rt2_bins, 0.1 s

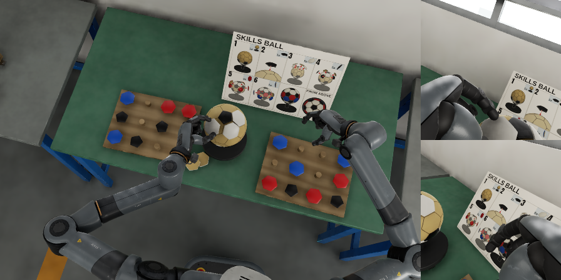R 614 -199 1052, -16 39 -91, 93 37 0, 40, tips 17 7 124, 27 85 125, 6 44 75, -13 40 67. L 584 135 1044, 49 -71 -51, -85 -51 -11, 20, tips 16 -21 124, 26 -71 125, 6 -44 65, -13 -42 57. Base. Camera 103 66 2334, 32 4 -95, 13 -99 0

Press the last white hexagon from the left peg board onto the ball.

0 128 128 128 128 128 128 148 128 128 128 128 128 128 128 128 128 128 128 128 128 128 128 128 128 128 241 128 128 128 128 128 128 128 128 128 128 128 129 128 128 128
